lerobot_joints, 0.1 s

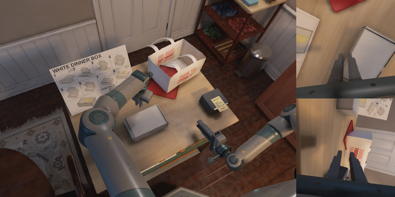R joints 36 44 -111 120 -50 -91 22, 474 -216 87, 96 0 -29, 29 -1 96, 22. L joints 83 10 -112 66 90 -61 3, 714 34 124, 8 -4 -100, -82 -57 -4, 12. Torso joints 919. Base. Camera 227 273 1106, 43 -26 -86, -46 -89 4
{"right_j1.pos": 35.8, "right_j2.pos": 44.5, "right_j3.pos": -110.8, "right_j4.pos": 119.8, "right_j5.pos": -50.0, "right_j6.pos": -91.0, "right_j7.pos": 22.2, "right_grip.pos": 17, "left_j1.pos": 83.1, "left_j2.pos": 10.0, "left_j3.pos": -112.3, "left_j4.pos": 66.0, "left_j5.pos": 90.2, "left_j6.pos": -61.3, "left_j7.pos": 3.1, "left_grip.pos": 9, "t1.pos": 918.9, "forward.pos": 0.0, "left.pos": 0.0, "turn_left.pos": 0.0}

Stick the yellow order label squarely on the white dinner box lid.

{"right_j1.pos": 32.5, "right_j2.pos": 52.0, "right_j3.pos": -114.0, "right_j4.pos": 116.0, "right_j5.pos": -62.8, "right_j6.pos": -90.9, "right_j7.pos": 31.6, "right_grip.pos": 17, "left_j1.pos": 84.4, "left_j2.pos": 12.2, "left_j3.pos": -112.1, "left_j4.pos": 69.4, "left_j5.pos": 92.1, "left_j6.pos": -64.2, "left_j7.pos": -15.4, "left_grip.pos": 0, "t1.pos": 918.6, "forward.pos": 0.0, "left.pos": 0.1, "turn_left.pos": 0.0}
